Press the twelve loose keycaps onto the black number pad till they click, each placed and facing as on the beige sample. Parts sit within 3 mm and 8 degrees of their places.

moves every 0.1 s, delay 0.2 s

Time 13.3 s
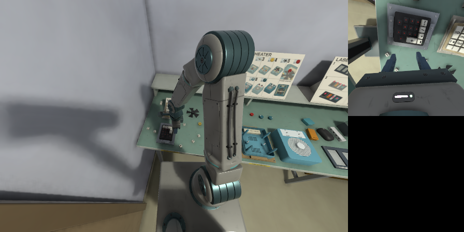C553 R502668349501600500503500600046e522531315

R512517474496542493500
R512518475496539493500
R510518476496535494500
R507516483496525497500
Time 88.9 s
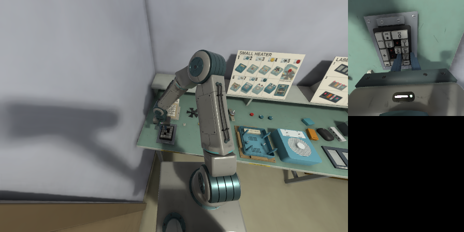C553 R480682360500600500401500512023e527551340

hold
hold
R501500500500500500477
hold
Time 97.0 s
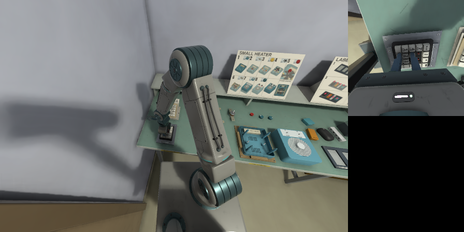C553 R483681350500600500513500599023e511542327

R500498500
R500496500500500500477
hold
hold
hold
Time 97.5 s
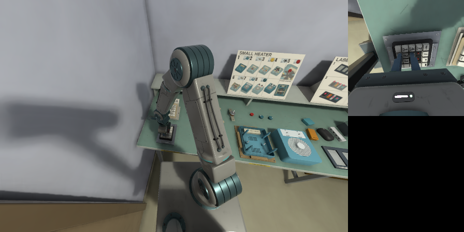C553 R483680350500600500513500599006e512541326

hold
R500502499
R500505500
R500507500
R500508500
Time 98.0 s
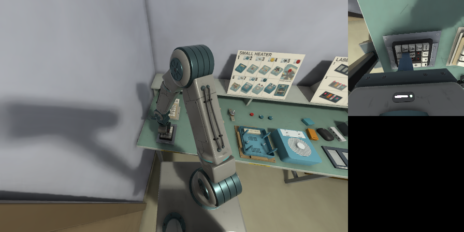C553 R483680350500600500513500599000e512542326

R500508500
hold
hold
hold
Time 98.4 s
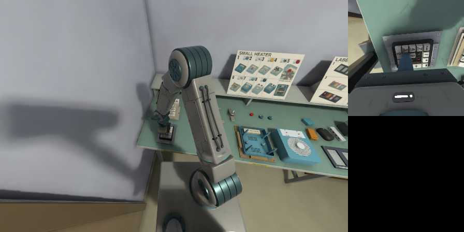C553 R483681351500600500513500599000e511542327

hold
R500500501
R499492504500500500511
R495480514500500500500
R492473525500499500525
R488478539
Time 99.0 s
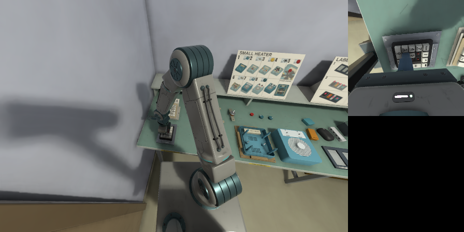C553 R483679351500600500513500599011e514540326

R484488549500499500510
R482495554
R481499555500499500500
R482503554500499500500
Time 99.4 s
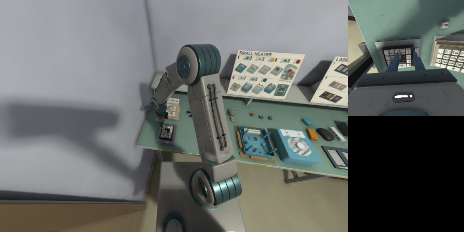C553 R477671366500600500511500599038e516542329

R484508550500499500500
R487516540
R490522529501499500500
R494521517
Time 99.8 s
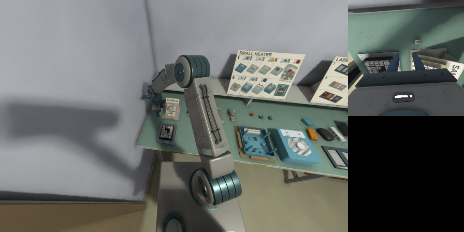C553 R470672389500600499510501599038e514555340

R498515507
R500507502
R500503500
hold
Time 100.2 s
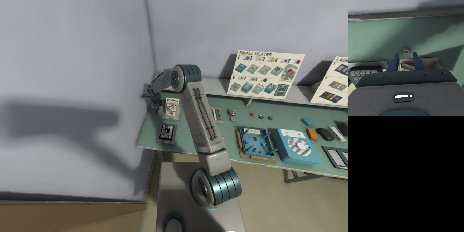C553 R467680397501600500509500600038e511565346

hold
hold
R500508500500500500493
R501516499
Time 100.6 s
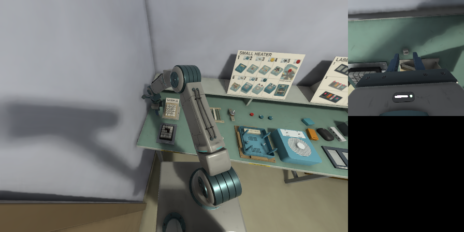C553 R466681397500600500509500600038e511566346

R501519499
R500516499
R500510500
hold
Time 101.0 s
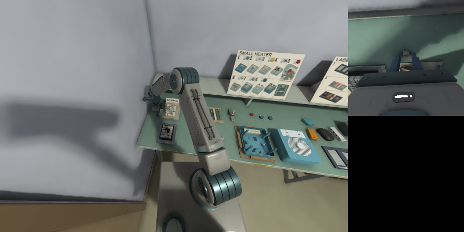C553 R467687397501600500509500600031e510569348

hold
R500500500500500500483
hold
hold
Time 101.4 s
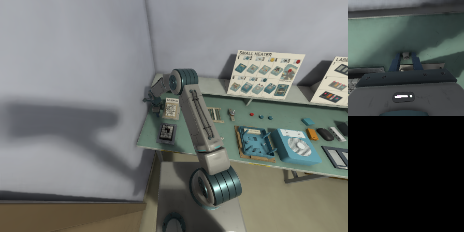C553 R467689397500600500509500600031e509570349

hold
hold
R500500500500500501496
hold
hold
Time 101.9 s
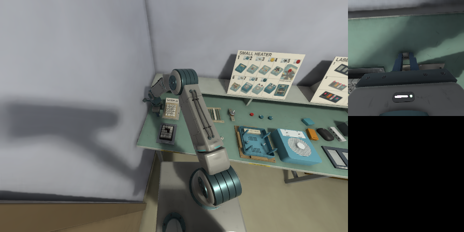C553 R467689397500600500509500600017e509571349

R500493500
R501483499
R502470497
R503462493
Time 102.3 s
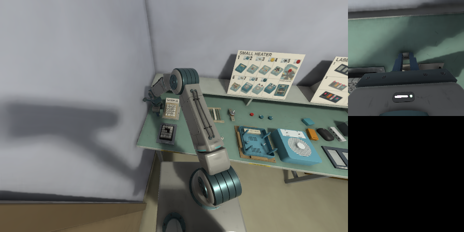C553 R467687397500600500509500600017e510570348

R508462482
R513469471
R518480460500501499500
R520491453500502499500
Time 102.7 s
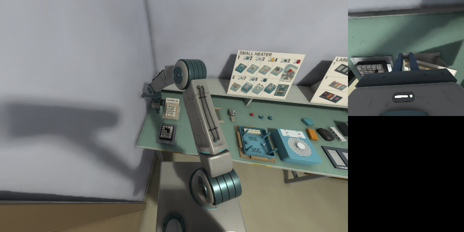C553 R469673392499600500509500600017e514558343

R521499450
R521503452499501500500
R519509459499502500500
R515514468
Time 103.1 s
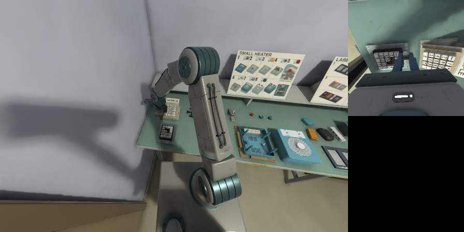C553 R478669372500600501511499599017e518544332

R509514479
R504511489
R502507496
hold
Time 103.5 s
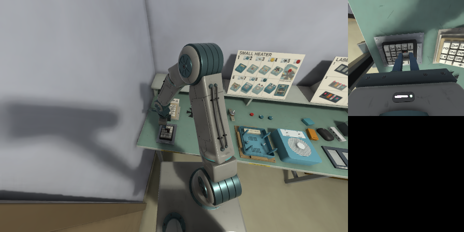C553 R484674360500600500513500599017e518540328

hold
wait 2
R501504500
R501509500
R501511500
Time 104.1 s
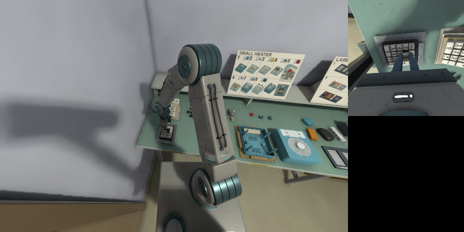C553 R484675360500600500513500599017e517541328

R500509500
R500507500
R501505500
R501503500
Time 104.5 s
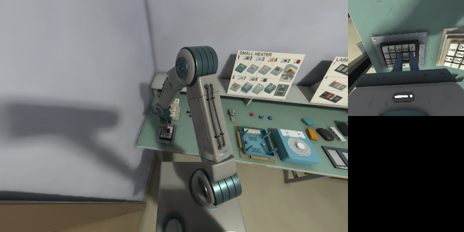C553 R484679360500600500512500599017e515544330

R500501500500500500510
R500500500500500500506
hold
hold
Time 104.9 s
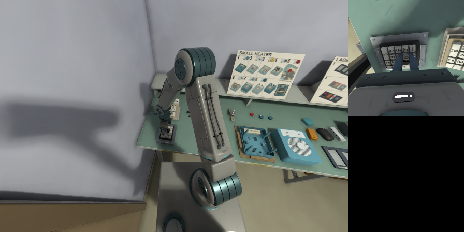C553 R484681360500600500513500599027e515545331

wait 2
R500498500
R500496500500500500477
hold
R501499500
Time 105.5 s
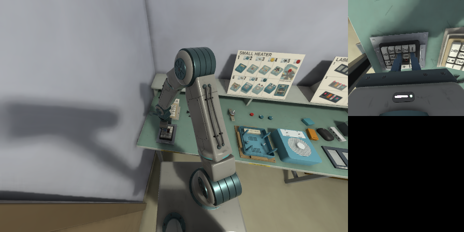C553 R484681360500600500513500599023e515544331

hold
hold
R500502499
R500505500
